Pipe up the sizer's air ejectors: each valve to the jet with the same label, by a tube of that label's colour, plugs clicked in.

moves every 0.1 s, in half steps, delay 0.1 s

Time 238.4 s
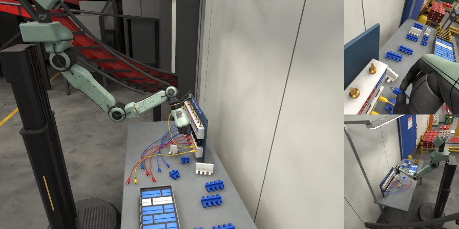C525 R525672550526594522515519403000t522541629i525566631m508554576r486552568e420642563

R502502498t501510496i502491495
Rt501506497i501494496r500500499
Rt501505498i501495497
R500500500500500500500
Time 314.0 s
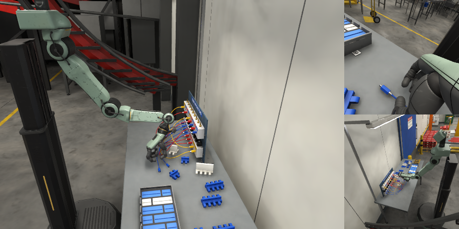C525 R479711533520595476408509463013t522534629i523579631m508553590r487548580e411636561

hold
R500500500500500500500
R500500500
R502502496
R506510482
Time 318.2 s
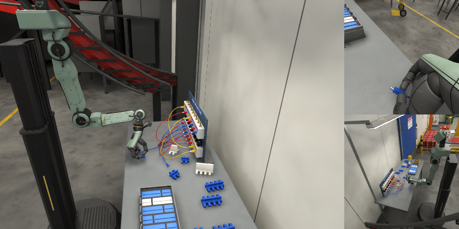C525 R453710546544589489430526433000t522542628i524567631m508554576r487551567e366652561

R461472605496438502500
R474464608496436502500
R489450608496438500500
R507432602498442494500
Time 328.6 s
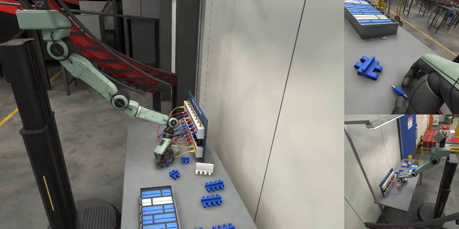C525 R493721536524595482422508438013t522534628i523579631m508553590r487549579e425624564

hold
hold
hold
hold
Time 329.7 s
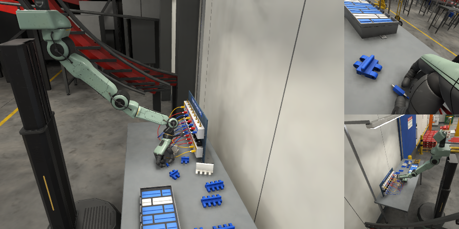C525 R493721536524595482422508438012t522534629i523578630m508552590r487549579e425624564

R502498496i500495500
R498488488i500495500
R488478478t500501500i500495500
R468482480t500502500i500495500
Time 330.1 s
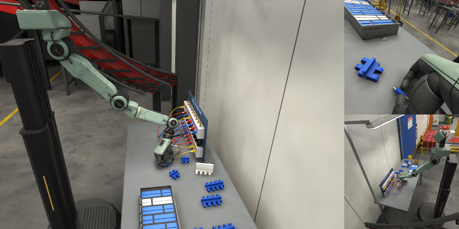C525 R492719534524595482422508438004t522539629i524572631m508552590r487549579e424625563

R454490487t500503500i500495500
R446496493t500504500i500495500
R440496507498498500500t500504500i501495500
R432496523500496500500t500504500i500496500
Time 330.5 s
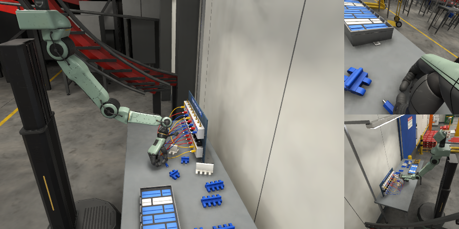C525 R482717532525595482422509438000t522542629i525566631m508552590r487549579e410636561

R424494535500494500500t500504500i500497500
R415492549500490500500t500504500
R411488565500486500500t500504500
R417484581500480498500t500505500
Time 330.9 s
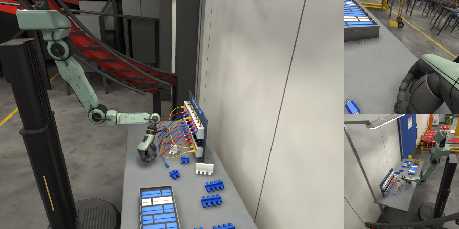C525 R466715541526595484426509433000t522546629i525563631m508552590r487549579e389646563

R427480597500476496500t501502498i501496498m500500499
R444482611502474496500t501501498i501497498m500500496r500500497
R460484621502472494500t501501498r500500496
R468482626504470494500t500502499m500500496
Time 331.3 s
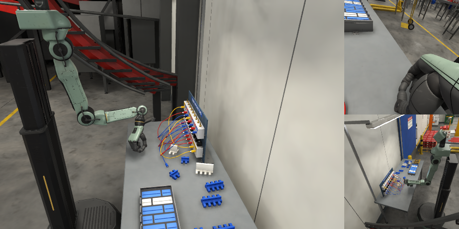C525 R451710567533594490442512419000t522547628i526562631m508553587r487549577e368651565

R470480626506468494500i500498499m500500496r500501497
R478472626506466492500
R490462622506466492500r500501498
R512448616506466492500
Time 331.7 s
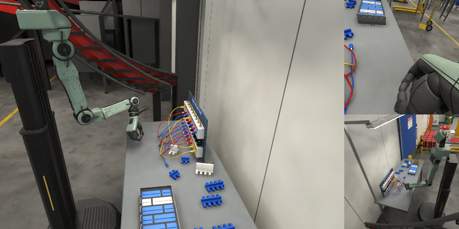C525 R447705591539592500461517409000t522547628i525562631m508553583r487550574e365652567

R532436608504466492500
R547428599502468492500
R555422591500472492500
R561418583498474492500t500501499i500499499
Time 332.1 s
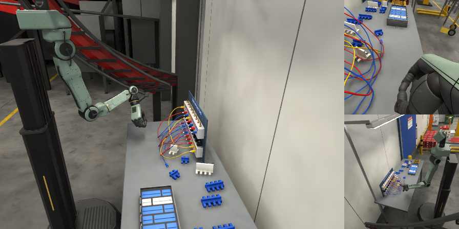C525 R455690614543589511485519403000t522547628i525562631m508553583r487550573e371650576

R567416575496476494500
R577414563494478498500
R587416547492480500500
R598420527490484504500
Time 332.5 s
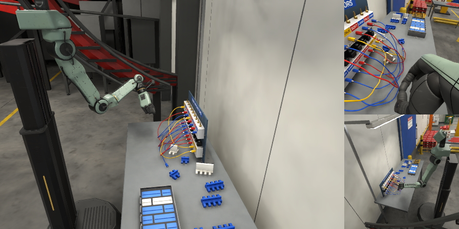C525 R473669630543589515505515401000t522547628i525562630m508553583r487550573e387641593

R604424511488490506500
R602434505490492508500
R598446503490492508500
R594466503492494508500
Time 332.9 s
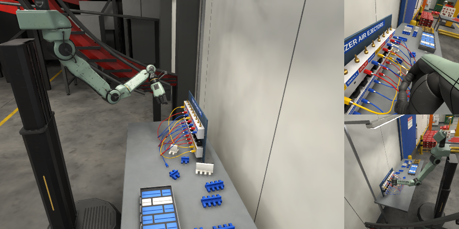C525 R493656632537592511511508401000t522547628i525562630m508553583r487550573e401631601

R588482505494496508500
R574494505496496508500
R556498503498496508500
R530500500
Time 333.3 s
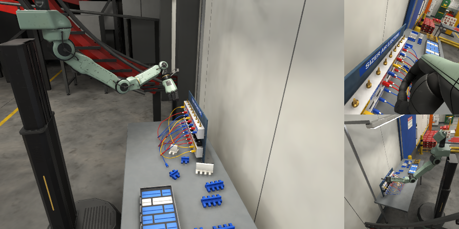C525 R511653633529595507514503401000t522547628i525562630m508553583r487550573e417616607

R508500500500500500500
R498502500
hold
R500502498
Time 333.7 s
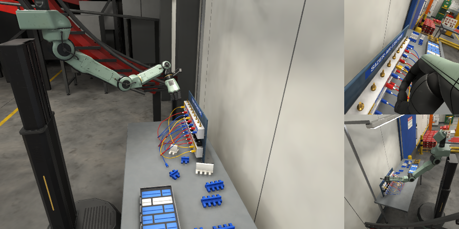C525 R513652633528596507514503401000t522547628i525562630m508553583r487550573e420612608

R496508480500504498500t500499500i500502500m500500501r500499501
R491514456502506496500t500492502i499510501m500500503r500499504
R479522426504510494500t500488502i498515500m500501504r500499506
R469524400504512494500t500488502i498514500m500501504
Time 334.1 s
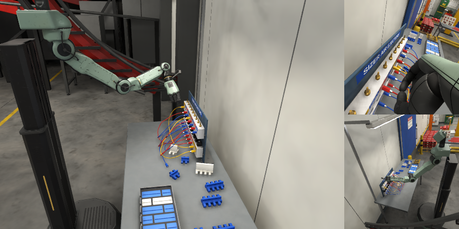C525 R511655624531595507510505401003t522540629i524571631m508553585r487549577e417620602

R458526387504514494500t500493500m500500503
R450524385504516494500t500498499m500500502
R446524387502516494500m500499502
R444526387502516494500
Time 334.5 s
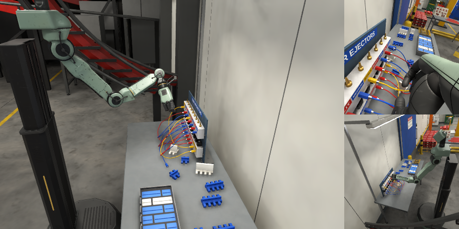C525 R502660602536593507501508400013t522534629i523579631m508553588r487549579e408632590

R442530389502520496500
R443536391502522498500
R447546393502522500500
R453556397502524502500
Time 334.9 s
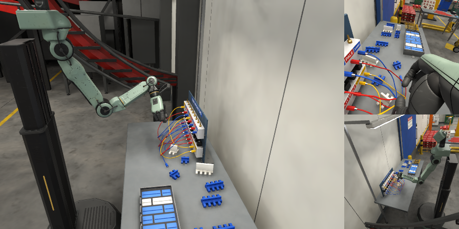C525 R489667577540592504487511401013t522534629i523579631m508552590r487549579e394643577

R457564403502524504500
R459570407504526504500
R459570413504526504500
R457570419502524506500
